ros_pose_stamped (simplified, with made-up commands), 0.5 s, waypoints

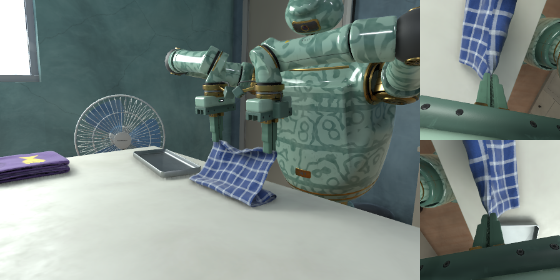R 435 -101 127, -7 0 -100, 100 2 -7, 3. L 433 97 130, -8 -1 -100, -100 -2 8, 3. Base. Camera 1022 625 288, -60 -78 -18, -79 61 1
right_pose: {position: {x: 0.4355, y: -0.1007, z: 0.1274}, orientation: {x: -0.701, y: -0.712, z: 0.025, w: 0.027}}
right_gripper: {position: 0.0025}
left_pose: {position: {x: 0.4326, y: 0.0967, z: 0.1298}, orientation: {x: 0.713, y: -0.701, z: -0.024, w: 0.030}}
left_gripper: {position: 0.0025}
base: {forward: 0.0000, left: 0.0000, turn_left: 0.000}

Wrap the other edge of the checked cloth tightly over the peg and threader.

right_pose: {position: {x: 0.3491, y: -0.1015, z: 0.1237}, orientation: {x: -0.701, y: -0.709, z: 0.058, w: 0.059}}
right_gripper: {position: 0.0052}
left_pose: {position: {x: 0.3474, y: 0.0946, z: 0.1256}, orientation: {x: 0.711, y: -0.698, z: -0.058, w: 0.062}}
left_gripper: {position: 0.0045}
base: {forward: 0.0001, left: 0.0001, turn_left: 0.000}
